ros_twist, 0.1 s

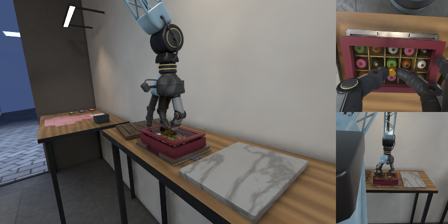R 602 -279 81, 0 2 -100, 11 99 2, 12, tips 0 -18 175, 30 95 176, 0 18 178, -30 95 176. Camera 221 -690 232, 66 73 -18, 73 -68 -6

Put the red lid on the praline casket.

twist: {linear: {x: 0.000, y: 0.001, z: -0.017}, angular: {x: 0.00, y: 0.00, z: 0.00}}
gripper: {position: 0.000}
thumb: {thumb_x: 0.000, thumb_y: 0.000, thumb_z: 0.000}
index: {index_x: 0.000, index_y: 0.000, index_z: 0.000}
middle: {middle_x: 0.000, middle_y: 0.000, middle_z: 0.000}
ring: {ring_x: 0.000, ring_y: 0.000, ring_z: 0.000}
